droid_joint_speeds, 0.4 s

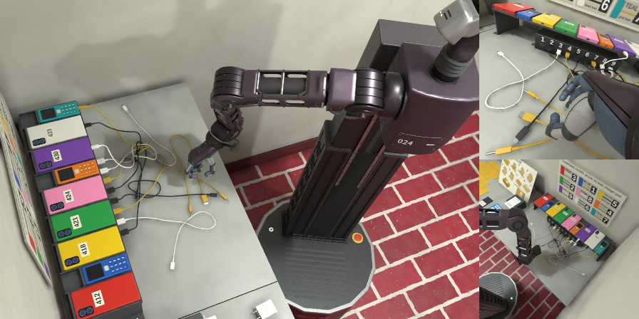R joints -26 79 -83 89 -53 -64 -138, 62 -511 67, 40 13 -91, 32 -95 1, 14, tips 14 21 90, 14 58 91, 6 37 62, -9 34 56, -18 33 50. Torso joints 841. Base. Camera 853 -526 1450, -53 8 -84, -5 99 12

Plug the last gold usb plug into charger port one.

[0.04, -0.04, -0.04, -0.16, -0.41, 0.02, -0.20, 0.88, 0.000, -0.001, -0.001, 0.000, -0.005, -0.003, 0.000, 0.000, 0.000, 0.000, 0.000, 0.000, 0.001, 0.000, 0.001, 0.000, 0.000, 0.000, 0.000]
